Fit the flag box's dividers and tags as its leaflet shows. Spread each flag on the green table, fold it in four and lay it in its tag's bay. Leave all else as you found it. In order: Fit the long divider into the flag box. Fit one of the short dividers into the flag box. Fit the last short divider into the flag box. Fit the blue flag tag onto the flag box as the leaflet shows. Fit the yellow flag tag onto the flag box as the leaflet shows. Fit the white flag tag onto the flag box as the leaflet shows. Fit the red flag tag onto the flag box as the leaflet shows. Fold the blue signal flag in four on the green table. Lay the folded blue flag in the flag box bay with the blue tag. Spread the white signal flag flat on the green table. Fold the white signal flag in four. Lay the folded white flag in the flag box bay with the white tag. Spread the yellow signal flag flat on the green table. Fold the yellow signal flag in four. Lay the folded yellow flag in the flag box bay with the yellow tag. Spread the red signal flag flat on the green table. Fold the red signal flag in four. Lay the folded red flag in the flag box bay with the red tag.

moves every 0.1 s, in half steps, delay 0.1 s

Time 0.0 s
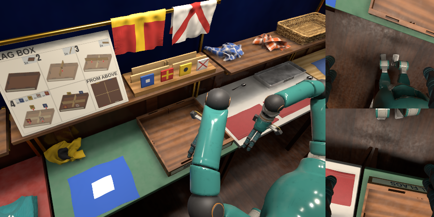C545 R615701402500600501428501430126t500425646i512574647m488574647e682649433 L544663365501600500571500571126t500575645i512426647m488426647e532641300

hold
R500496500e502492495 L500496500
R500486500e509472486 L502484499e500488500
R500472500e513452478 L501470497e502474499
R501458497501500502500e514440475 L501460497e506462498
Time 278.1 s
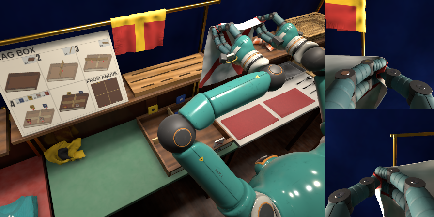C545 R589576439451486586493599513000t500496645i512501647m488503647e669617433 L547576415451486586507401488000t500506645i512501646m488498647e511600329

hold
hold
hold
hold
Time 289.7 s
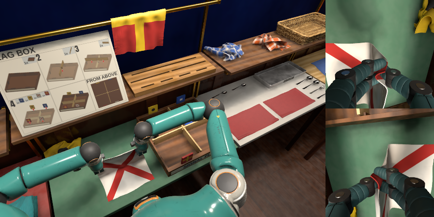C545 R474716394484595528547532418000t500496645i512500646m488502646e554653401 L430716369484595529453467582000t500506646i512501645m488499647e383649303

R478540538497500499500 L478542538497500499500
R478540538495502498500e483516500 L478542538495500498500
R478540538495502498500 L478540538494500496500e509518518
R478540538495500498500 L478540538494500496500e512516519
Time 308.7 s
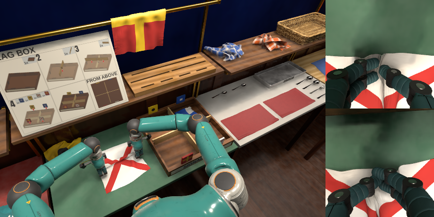C545 R470749407500600499549499413000t500495645i512497645m488505647e542673399 L427749380500600500451500587000t500507646i512492647m488492647e393669316

R501506502
hold
hold
R501508502
hold
hold
R501506502
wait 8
R500504500
R500498500502502499500
R500492500
R499488498
R499484496
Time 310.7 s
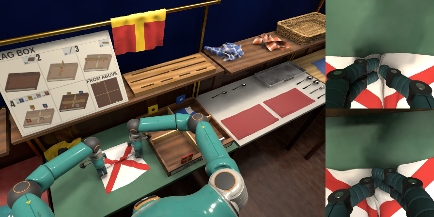C545 R470747406500600500549500413000t500495645i512497645m488505647e542673399 L427749380500600500451500587000t500507646i512492647m488492647e393669316

R501484497
R501488497
R499492498
hold
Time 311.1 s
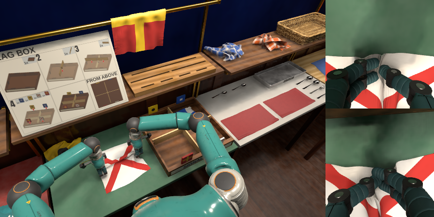C545 R470744406500600500549500413000t500495645i512497645m488505647e543671399 L427749380500600500451500587000t500507646i512492647m488492647e393669316

hold
hold
hold
hold
R500502500
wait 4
R501494497503500501500 L500494496501500502500
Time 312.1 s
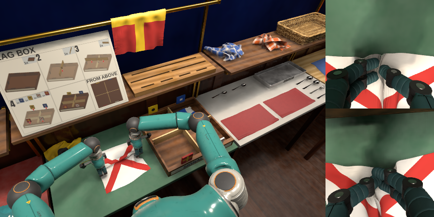C545 R470744406500600500549500413000t500495645i512497645m488505647e543671399 L427749380500600500451500587000t500507646i512492647m488492647e393669316

R503484492505500502500 L501480491503500503500
R506472487505500502500 L503464490505500502500
R506466483505500502500 L505456485505500502500
R507464478503502501500 L506454483505502502500
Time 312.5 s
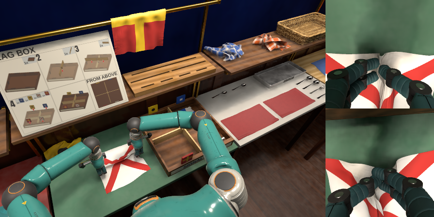C545 R471739403498600504549504413000t500495645i512497645m488505647e546668400 L427742378498600503451496587000t500505646i512493646m488493647e391665314

R510466475503504501500 L505456479t500472482
R510468470 L505458479500504500500
R509468469500504500500 L507458478
R507466469 L504456477500504500500
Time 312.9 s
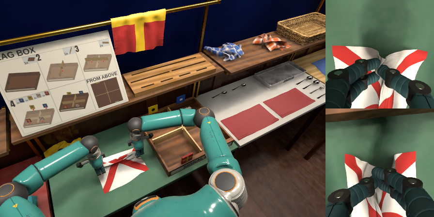C545 R473732397498600505546506412000t500495645i512497645m488505647e548664401 L428733374497600505453494588000t500505646i512493646m488493647e387660310

R507468469497504499500 L506458476
R509466469497504499500 L506460476497504499500e490470487
R509464469499504498500 L506462476497504499500
R507462469500504500500e502474499 L506462476500504500500
